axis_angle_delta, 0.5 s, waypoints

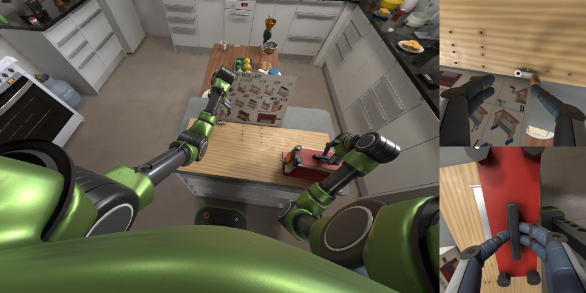R 433 -437 1078, 0 0 -100, -100 6 0, 9, tips 0 -11 144, 12 16 146, -12 16 146. L 676 71 1030, -1 -26 -97, 4 97 -26, 60, tips 0 39 146, 12 -38 147, -12 -38 146. Base. Head 8 62. Camera 99 6 1696, 46 6 -88, 13 -99 0

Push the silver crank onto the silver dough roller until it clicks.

right position: 0.0 0.1 0.1; rotation: 0.33 -0.89 0.33 0.2; gripper: 0.0; thumb: 0.0 3.0 -2.0; index: 0.0 -2.7 -1.4; middle: 0.0 -2.7 -1.4
left position: 1.2 4.1 -1.0; rotation: 1.00 -0.07 -0.02 14.6; gripper: 6.0; thumb: 0.0 0.0 0.0; index: 0.0 0.0 0.0; middle: 0.0 0.0 0.0
base: 0.0 0.0 0.0
